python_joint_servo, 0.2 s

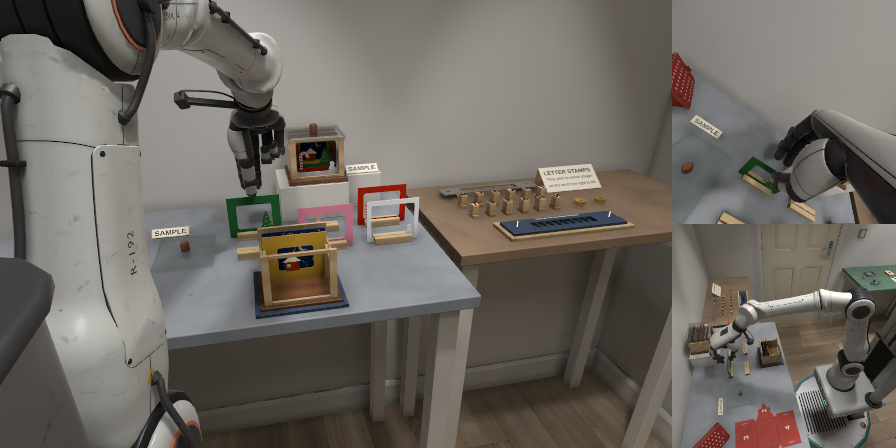R joints 16 8 99 8 42 -39, 679 -111 123, 5 0 -100, 100 2 5, 20, tips 21 46 177, 33 87 178, 8 87 178, -14 57 94, -30 55 85. Torso joints 325. Base. Camera -224 -147 450, 89 -14 -43, -16 -99 -2
arm.servo_j([0.277, 0.141, 1.726, 0.131, 0.729, -0.684])
arm.gripper.move(0.020)
arm.move_thumb(0.021, 0.046, 0.177)
arm.move_index(0.033, 0.087, 0.178)
arm.move_middle(0.008, 0.087, 0.178)
arm.move_ring(-0.014, 0.057, 0.094)
arm.move_little(-0.030, 0.055, 0.085)
torso.move(0.325)
base.move(0.000, 0.000, 0.000)

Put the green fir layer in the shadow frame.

arm.servo_j([0.278, 0.140, 1.729, 0.137, 0.724, -0.687])
arm.gripper.move(0.019)
arm.move_thumb(0.021, 0.046, 0.176)
arm.move_index(0.034, 0.087, 0.178)
arm.move_ring(-0.014, 0.057, 0.093)
